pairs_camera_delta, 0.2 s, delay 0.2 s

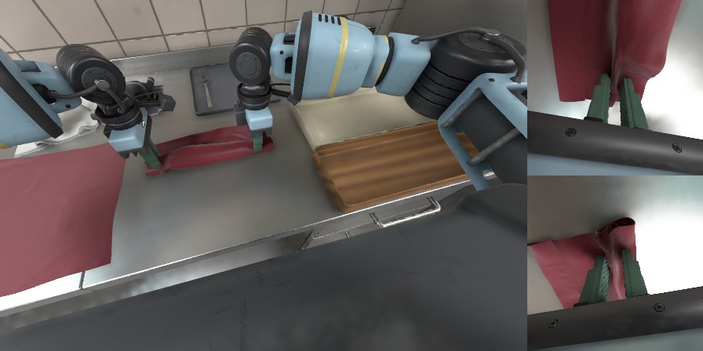R -19 -85 502, 0 58 82, 26 79 -56, 18. L -265 -37 470, 2 58 81, 25 79 -56, 13. Base. Head -14 57. Camera 390, 0 -54 -84

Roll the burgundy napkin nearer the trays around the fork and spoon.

R: position x=+1 y=+3 z=+0 rotation rx=-0.5 ry=+0.4 rz=-0.3 grip=-14 | L: position x=+1 y=+4 z=+1 grip=-9 | base forward=+0 left=+0 turn_left=+0.0
